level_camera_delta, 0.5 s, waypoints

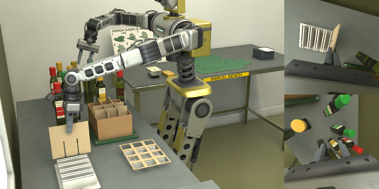R -327 499 1824, -32 94 -12, -88 -34 -32, 42. L -300 599 1231, -16 98 -9, -34 3 94, 2. Base. Camera 1522, -1 35 94, 100 3 0

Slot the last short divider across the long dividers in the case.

R500500500 L558396638500500500498 B500500500
